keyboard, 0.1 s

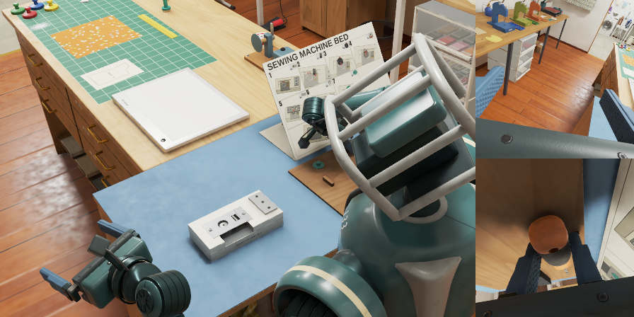R 242 1051 1419, 49 82 30, -53 0 85, 33. L -311 678 675, -76 17 63, 63 -7 78, 110. Base. Camera 1082, -5 60 80, 100 8 0

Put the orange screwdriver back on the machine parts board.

R> f2 x33
